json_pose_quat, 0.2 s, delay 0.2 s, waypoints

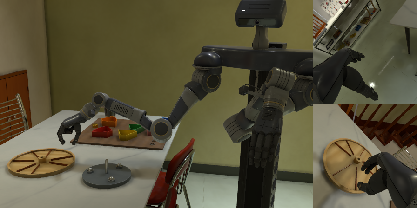R 449 -698 94, 11 -13 -99, 61 -77 17, 29, tips 15 25 124, 24 69 125, 6 69 126, -10 41 66, -21 39 59. L 494 144 243, 0 0 -100, -100 -1 0, 96, tips 15 12 123, 21 -106 124, 4 -106 125, -12 -107 122, -28 -104 102. Base. Camera 1435 371 627, -82 -51 -25, -53 85 1
{"right": {"position": [0.449, -0.698, 0.094], "rotation": [0.080, 0.941, 0.328, 0.028], "gripper": 0.029, "thumb": [0.015, 0.025, 0.124], "index": [0.024, 0.069, 0.125], "middle": [0.006, 0.069, 0.126], "ring": [-0.010, 0.041, 0.066], "little": [-0.021, 0.039, 0.059]}, "left": {"position": [0.494, 0.144, 0.243], "rotation": [0.000, 0.710, -0.704, -0.001], "gripper": 0.096, "thumb": [0.015, 0.012, 0.123], "index": [0.021, -0.106, 0.124], "middle": [0.004, -0.106, 0.125], "ring": [-0.012, -0.107, 0.122], "little": [-0.028, -0.104, 0.102]}, "base": [0.000, 0.000, 0.000]}

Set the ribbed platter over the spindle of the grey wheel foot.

{"right": {"position": [0.435, -0.754, 0.054], "rotation": [0.100, 0.935, 0.337, 0.036], "gripper": 0.030, "thumb": [0.015, 0.024, 0.124], "index": [0.024, 0.070, 0.126], "little": [-0.021, 0.039, 0.060]}, "left": {"rotation": [0.001, 0.707, -0.707, -0.001]}, "base": [0.000, -0.001, 0.001]}
